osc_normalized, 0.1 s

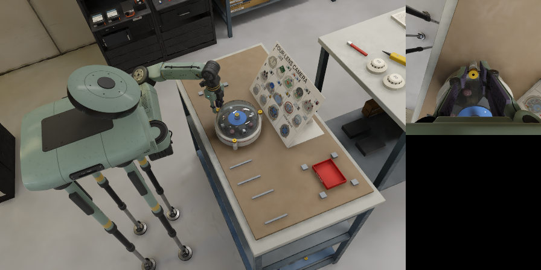R 554 140 88, 0 0 -100, 88 48 0, 26. Base. Camera 304 -905 1312, 9 60 -80, 94 -32 -14

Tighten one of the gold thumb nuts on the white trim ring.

[-0.006, -0.006, 0.006, 0.000, 0.000, 0.222, 0.56, 0.000, 0.000, 0.000]
